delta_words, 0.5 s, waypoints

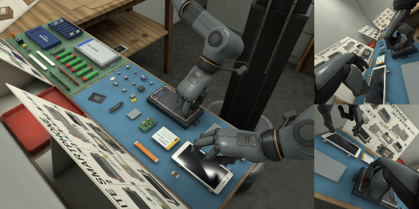R 102 574 495, 0 100 0, -79 0 -61, 2, tips 17 32 108, 25 57 109, 6 44 71, -13 40 63. L 134 530 312, -33 94 8, 91 34 -23, 60, tips 17 -8 124, 27 -84 125, 6 -85 124, -13 -41 67. Camera 604, 0 74 67, 100 1 0

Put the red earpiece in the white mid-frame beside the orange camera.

R down 2 tipaway 0 close 2t500503499i500498499m500500500r500500500 L right 0 open 1t500501500i500500500m500500500r500500500
